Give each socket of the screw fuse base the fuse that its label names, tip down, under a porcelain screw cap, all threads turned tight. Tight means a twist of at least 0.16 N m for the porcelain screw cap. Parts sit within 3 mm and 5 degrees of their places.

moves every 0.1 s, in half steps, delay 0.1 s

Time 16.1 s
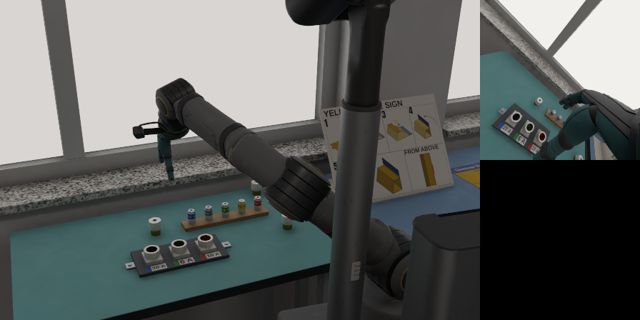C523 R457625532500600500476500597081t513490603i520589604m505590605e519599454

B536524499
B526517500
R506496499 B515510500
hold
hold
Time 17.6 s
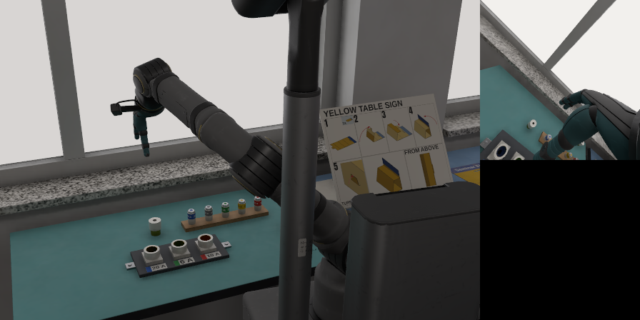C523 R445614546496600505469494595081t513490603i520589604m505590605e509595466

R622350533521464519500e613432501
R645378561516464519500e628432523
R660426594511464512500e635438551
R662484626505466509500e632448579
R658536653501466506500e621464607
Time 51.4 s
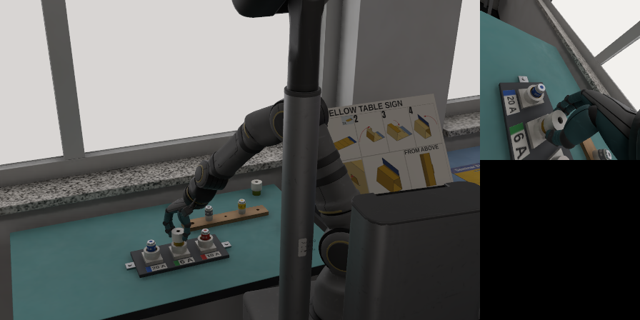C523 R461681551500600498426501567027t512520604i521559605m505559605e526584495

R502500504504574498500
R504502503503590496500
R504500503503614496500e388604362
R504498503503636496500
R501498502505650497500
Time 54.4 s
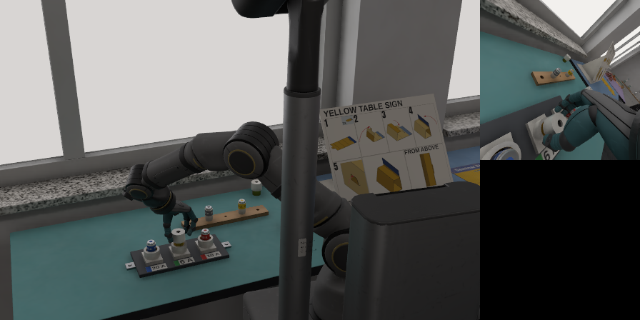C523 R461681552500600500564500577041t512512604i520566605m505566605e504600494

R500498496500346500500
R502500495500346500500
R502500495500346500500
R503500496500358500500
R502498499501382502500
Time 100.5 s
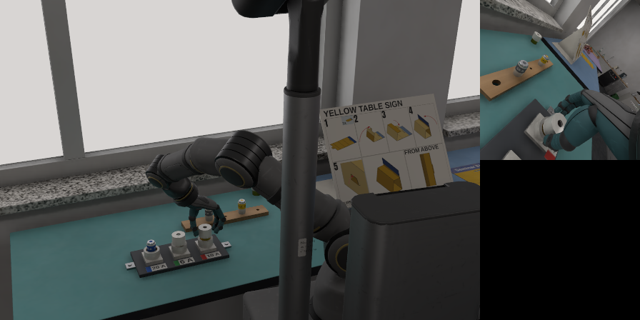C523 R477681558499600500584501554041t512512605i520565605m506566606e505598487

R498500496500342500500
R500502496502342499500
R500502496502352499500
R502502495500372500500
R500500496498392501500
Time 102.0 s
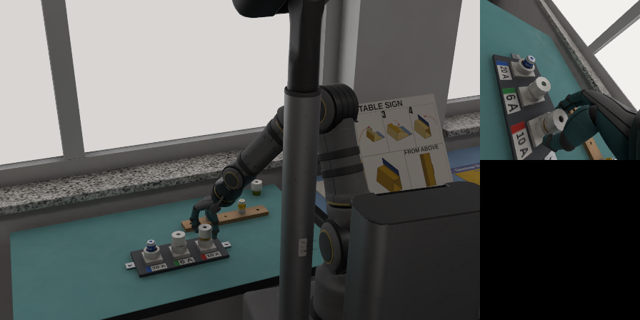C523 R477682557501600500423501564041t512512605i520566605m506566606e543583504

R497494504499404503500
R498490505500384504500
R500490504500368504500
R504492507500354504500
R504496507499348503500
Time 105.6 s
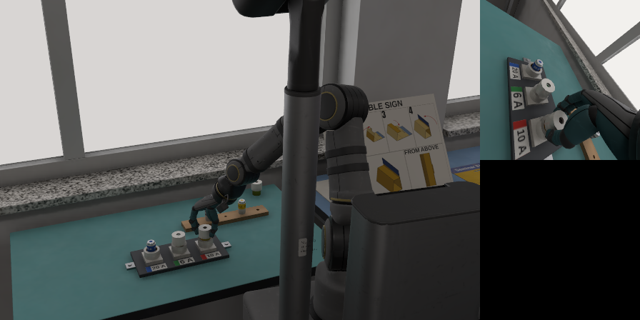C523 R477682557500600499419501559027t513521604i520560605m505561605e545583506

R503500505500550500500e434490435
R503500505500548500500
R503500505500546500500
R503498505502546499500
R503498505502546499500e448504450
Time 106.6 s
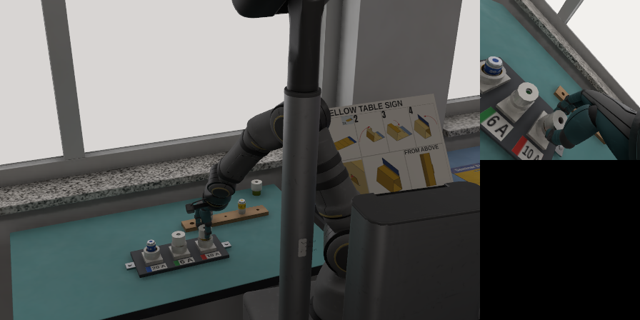C523 R477682557499600498473502596027t513521604i521560605m505561605e526583488

R505498506503656496500t499512497i499494499
R504498504503662496500
R504500500500662496500i499497500m500496499
R504500498498662496500
R504502498498660496500i499499500
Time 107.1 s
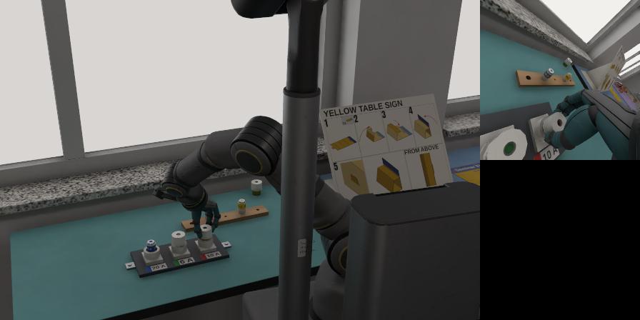C523 R477682558498600500575501566028t511517604i520557605m505558605e505597486

R501502497498648496500t502515497m500497499
R501502497496632497500t503516497
R501502497496602497500t503517496
R504500498496574497500t503513497m500497499
R504500498496540497500t501504500i500499500m500498500
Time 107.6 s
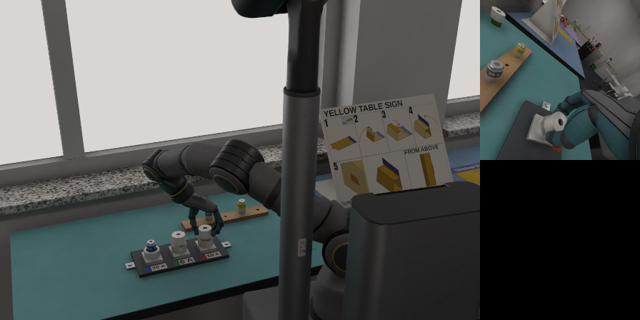C523 R477682558499600501600501493027t511519604i520558605m505560605e498610497

R504500498497512499500t500499500i500499500m500499500
R502500499497478499500t500498500i500501500m500501500
R502500499498446501500t500498500i500502500m500502500
R500500500500410500500t500498500i500503500m500503500
R502500499500380500500t500496500i500506500m500505500
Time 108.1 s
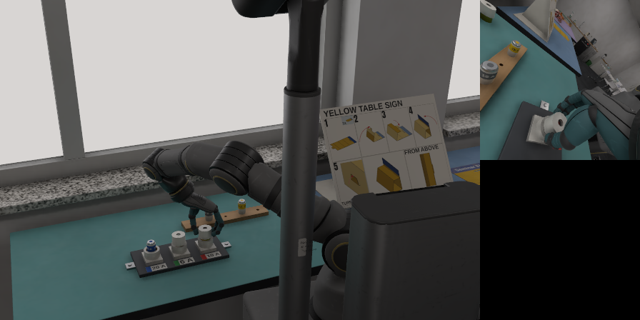C523 R477682558499600500600501496032t511515605i520559605m506561605e498611499

R502500499500360500500t501496500
R501498497499348498500t501498500i500504500m500503500
R499500498501344497500
R498500496502342499500t501500500i500501500m500501500
R498500496500340500500
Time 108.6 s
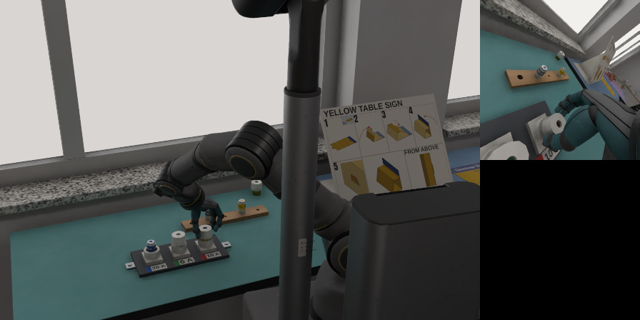C523 R477682558500600500564500577041t512512605i520565605m506566605e506597486

R500500496500344500500
R500500496500360500500
R500502496500382500500
R500502496500400500500
R501500497501414502500
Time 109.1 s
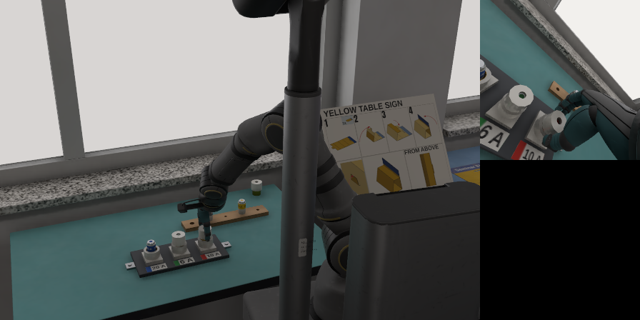C523 R477682557500600499476501597041t512512605i520565605m506566605e522585486

R503498501501428502500
R502496504501440502500
R502496504501448502500
R501496502501452502500
R501496502501454502500e566506561
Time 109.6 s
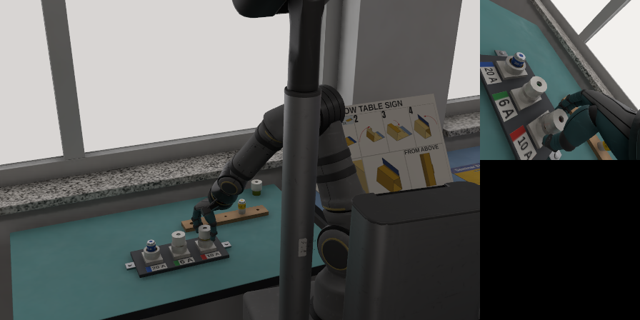C523 R477683557501600500434501575041t512512605i520566605m506566605e537582499

R499496503499454503500
R499496503499448503500e577522573
R499496503499430503500
R499494503499412503500
R499492503499394503500e623594619
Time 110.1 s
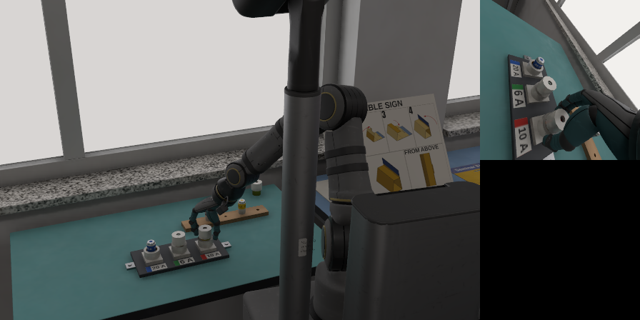C523 R477683557502600499413502549041t512512605i520566605m506566605e548585510

R499488507500376504500e609624622
R501490506500360504500e575642617
R504494507498350505500e527646607
R504500504497346504500e476636590
R505502502498344501500
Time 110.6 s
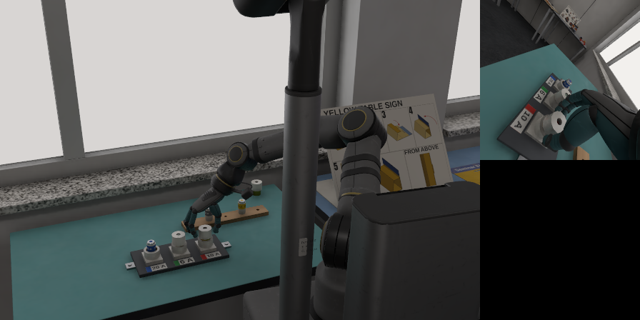C523 R477682557501600501406501467041t512512605i520566605m506566605e565606532

R504504500498348501500t500506500i500495500m500495500
R504506498497360499500
R502504499497382499500m500495500
R501504497499412498500t500505500i500501500m500495500
R502502499499440498500t500505500i500501500m500501500
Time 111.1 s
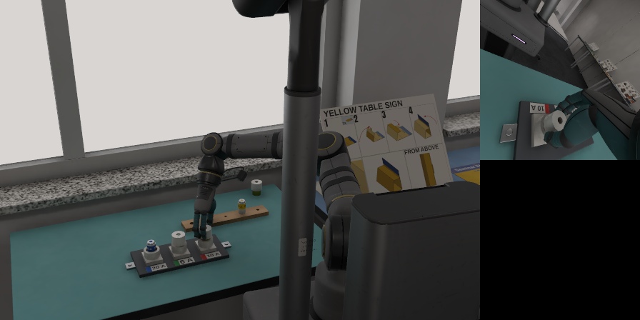C523 R477682557499600500470499405032t512517605i520562605m505561605e550624542

Rt500505500m500501500
Rt500502500i500498500m500498500
Rt501506499i500496500m500494499
Rt501506498
R502500499t501505499
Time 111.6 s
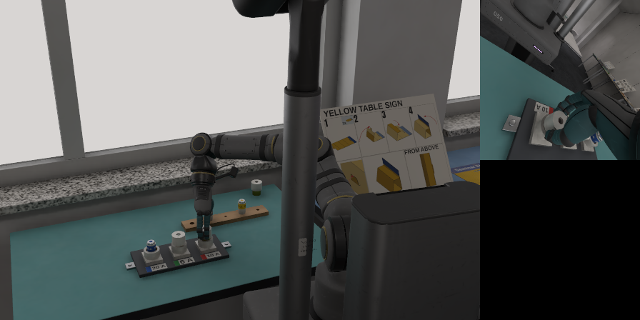C523 R477682557499600499489499401029t513520605i520561605m505561606e542626542

Rt500508498i500497499m500493498
R502500499502508499500t501515496i499493498m500490497
R503500501502526499500t502525492i499489497m500486495
R503500501500554500500t503531488i499486497m499483494
R503500501500584500500e580472495
R501500502500610500500t504532487i498486496m499482493
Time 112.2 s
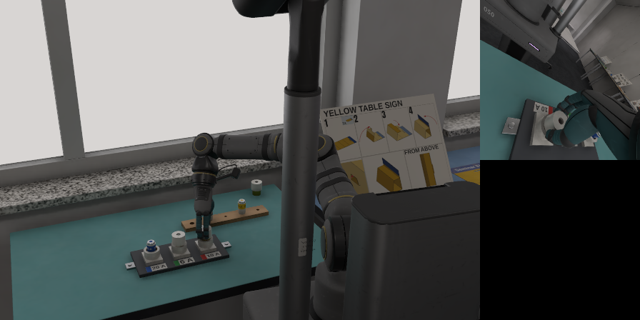C523 R477682557500600500478500402026t512521604i520559605m506560605e545625542

R502500499500630500500t505535484i497484495m500480492
R500500500498642501500t506538481i497482494m500478491
R501500502498648501500t506540479i497481493m499478490
R503500501499650503500
R502500499499650503500
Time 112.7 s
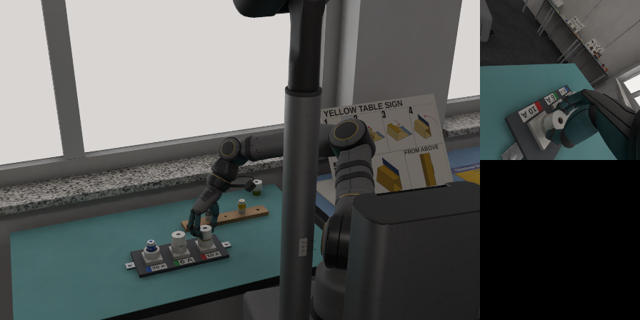C523 R477682557501600500414501449025t512521604i521558605m506559605e563613537

R503502501501640502500
R501502502501624502500
R502502504500606500500
R504502503500594500500
R503500505501578502500
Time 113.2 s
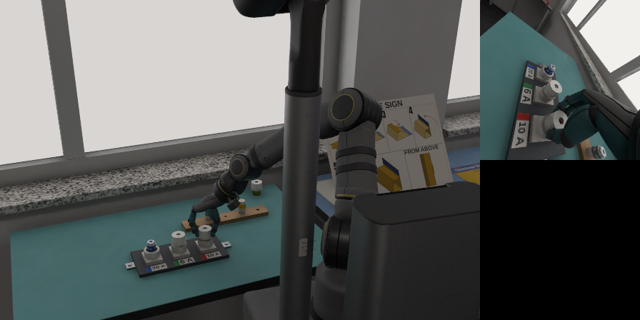C523 R477683557501600499406501535024t512522604i521558605m504559605e555589517

R503500505501564502500
R503500505501554502500
R502500504500548500500e430490432
R502500504502546499500
R502500504502546499500e439500441
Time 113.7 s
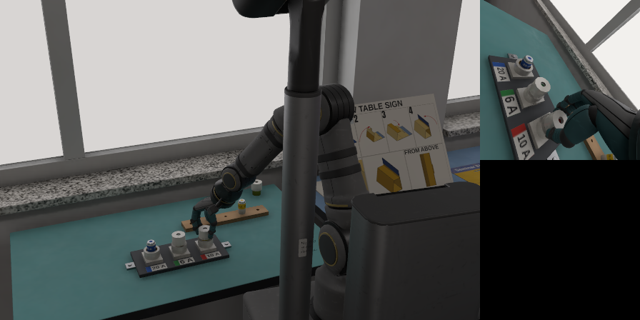C523 R477683557500600499430500572024t513522604i521559605m504559605e538582500

R502500504501554497500
R503500505501566497500
R503498505501578497500
R503498505503590496500
R503498505503608496500
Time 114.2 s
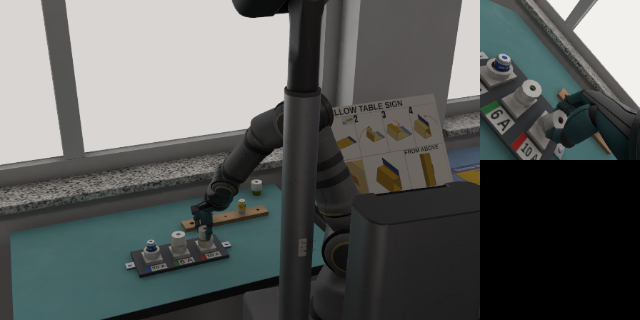C523 R477683557499600498462501592024t513522604i521559605m504559605e526583489

R503498505503626496500
R503498505503640496500
R504500504503644496500
R504500503501636497500
R503500501501622497500
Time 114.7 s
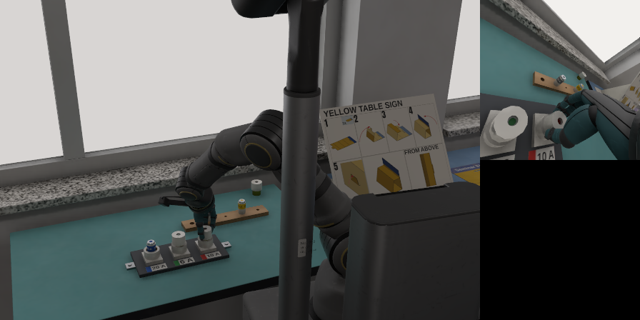C523 R477683557499600500549501587025t513520605i521557605m504557605e508594483

R503500501498602496500
R504500500498584496500
R504500500498572496500
R504500500499568498500
R504500500499566498500
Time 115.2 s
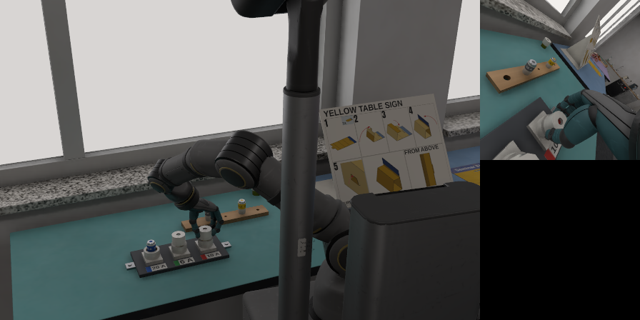C523 R477683557499600500589501545025t513520604i521557605m504558605e500603488

R504500500499566498500
R504500500498566496500
R504500500498566496500
R505500497496566497500
R504500496497562499500t512541479
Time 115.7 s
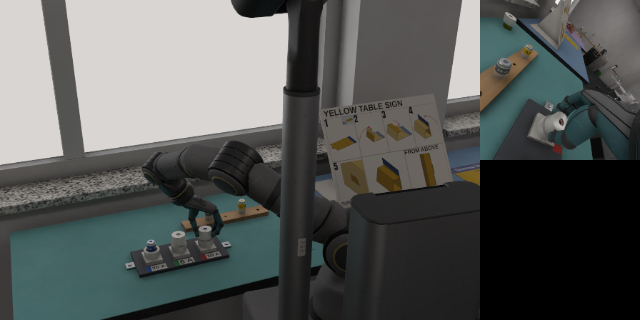C523 R477683558499600501600501503024t507521604i521556604m504559605e497610496

R504500496497550499500
R504498496497538499500t516541479i496484494
R502498495497530499500
R502498495497526499500
R502498495497524499500t517541478
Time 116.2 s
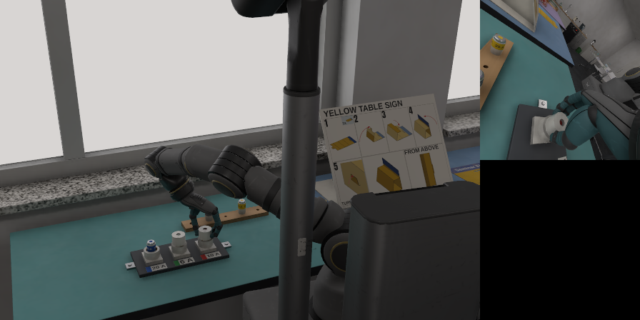C523 R477683558499600501596501471024t504521604i520555604m505559605e497615502

R502498499500496500500
Rt520541478
hold
Rt521541477m500477489
hold
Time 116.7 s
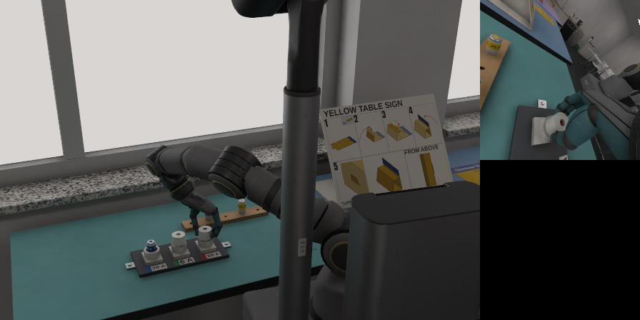C523 R477683558499600501595501469024t504521603i520556604m505559605e497615503

Rt514528490i498490497m498486495
Rt501505499i499498499m494496499
R503496501t499500500i499501500m495500500
Rt499499500i499501500m498501500
R502494499t501499500i500502500m499502500
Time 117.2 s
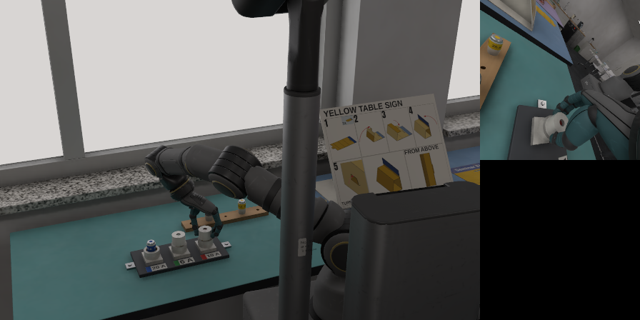C523 R477683558500600501595501470028t503519604i520557604m506561605e497615502

Rt501499500i500503500m499502500
R502486499500496500500t504492500i500508500m499507500
R501468502500486500500t507488500i500513501m500509500
R505452509500470500500t507492501i500509501m500506500
R515444530500454500500t505497500i500503500m501502500
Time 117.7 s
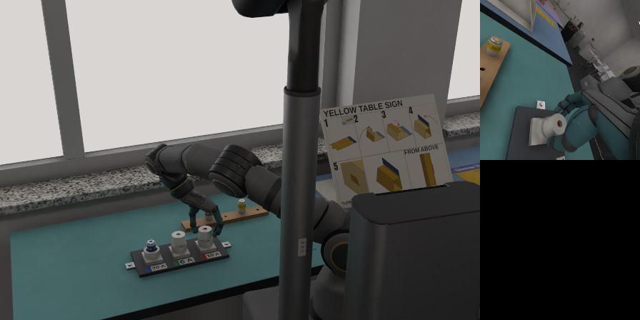C523 R477681558500600501596501471042t507512604i520565605m505567605e497614502

R529450562500442500500t503501500m500499500
R548464599500430500500
R560478629499424498500m500499500
R569490646499420498500
R573496654502418499500
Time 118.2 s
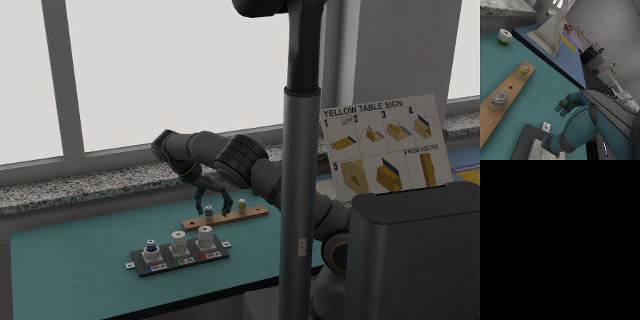C523 R483673570499600500600501509047t512509604i520568605m505569605e500609502

R575498657502416499500
R576500659502416499500
R574498660502416499500
R574500660502416499500
R577500661503416501500
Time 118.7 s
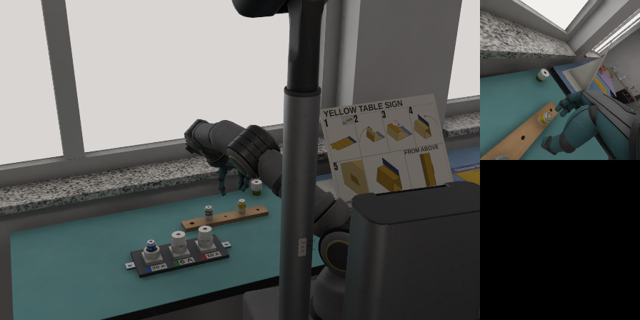C523 R496672600500600499581501559047t512509604i520568605m505569605e507608512

R575502657503420501500
R570506648503426501500
R561512626503438501500
R547522593504452503500
R530526559502466504500
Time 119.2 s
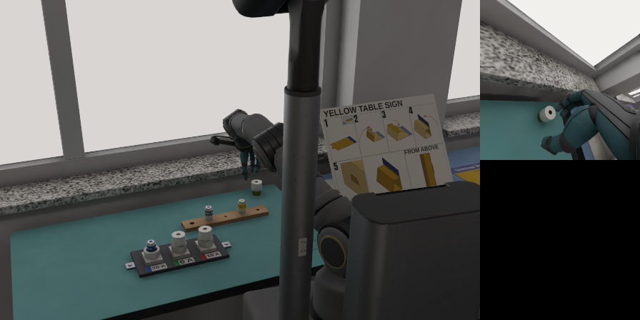C523 R510674631501600499538501592046t512509604i520568605m505569605e523616532

R515520530
R507512514501490502500
hold
hold
hold
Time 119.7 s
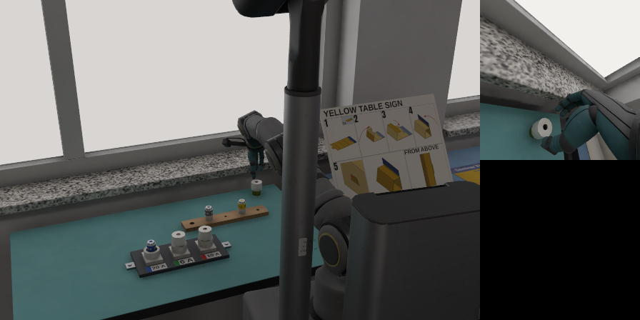C523 R512677636500600499527501596046t512509604i520568605m505569605e526619535

hold
R502500499
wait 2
R503514501
R504530503t501503500i500498500m500498500
R504548503t501505500
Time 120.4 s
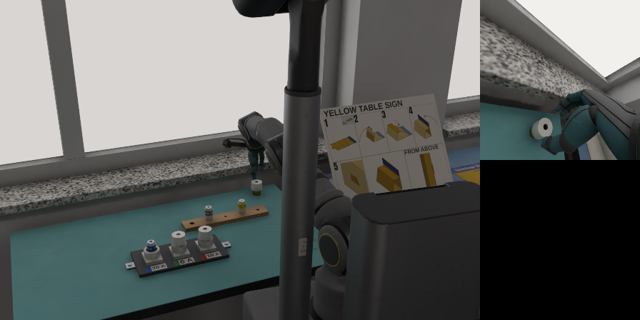C523 R512678636500600499527500596046t512509604i520568605m505569605e526619535

R504556503t500502500i500498500m500498500
R503552501t500505500i500495500m500495500
R501540502m500495500
R500526500t500504500i500495500m500495500
Rt500504500i500495500m500495500
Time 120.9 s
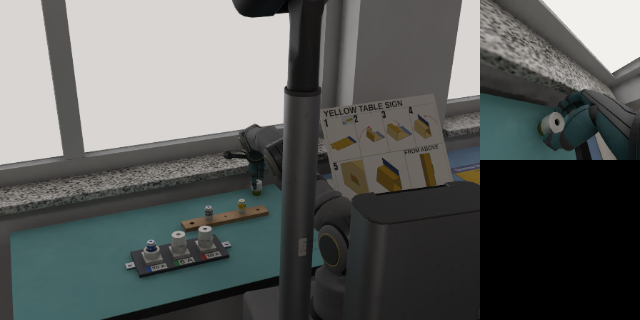C523 R513687636500600499527501596035t513515604i520563605m505563605e526622536

Ri500496500m500495500
Rt500503500i500496500m500495500
Rt500499500i499500500m500499499
Rt500505500i499498500m500498499
R502496499500498500500t501511498i499496499m500496498
R502476499500484500500t501514497i500494499m500494498
R501448497500464500500
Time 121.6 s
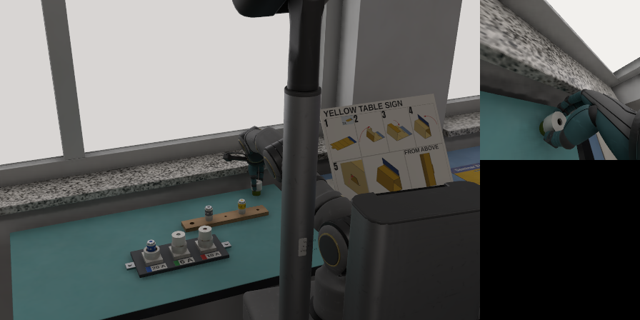C523 R512688636500600499526500596028t513518604i520559605m505559605e526622536

R491412487501440502500t500509498i500495499
R480388470501418502500
R457396441501398502500t500509498i499495499
R436420413500386500500t501511498i499494499m500493498
R415450388500378500500t501513497
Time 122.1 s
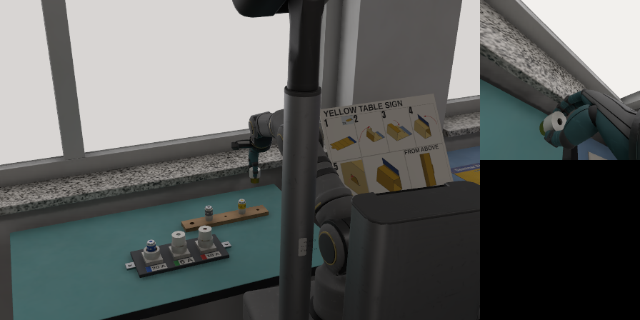C523 R510674633500600499489501599028t513518604i520558605m505559605e534609533

R400470369501374502500m500492498
R393484359501374502500
R390490354501372502500
R390494354499372503500i499494498
R390494354499372503500
